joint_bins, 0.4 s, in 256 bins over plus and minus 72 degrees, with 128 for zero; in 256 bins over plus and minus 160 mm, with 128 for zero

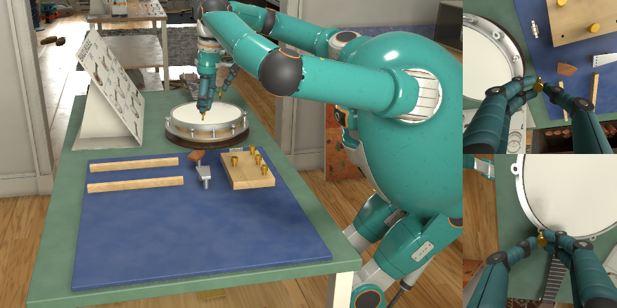R joints 107 80 -55 109 -77 104 -140, 477 -255 111, -1 0 -100, 96 30 -1, 8, tips 0 -12 145, 12 12 146, -12 13 146. L joints 126 45 -67 86 -83 99 149, 545 28 147, 12 -4 -99, 20 98 -2, 8, tips 0 12 145, 12 -14 146, -12 -11 146. Torso joints 361. Base. Camera 601 1279 568, -9 -91 -41, -99 10 0

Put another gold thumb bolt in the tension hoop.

128 128 128 128 128 128 128 0 128 128 128 128 128 128 128 128 128 132 100 123 84 129 132 122 0 128 126 127 128 130 128 128 129 128 128 128 128 128
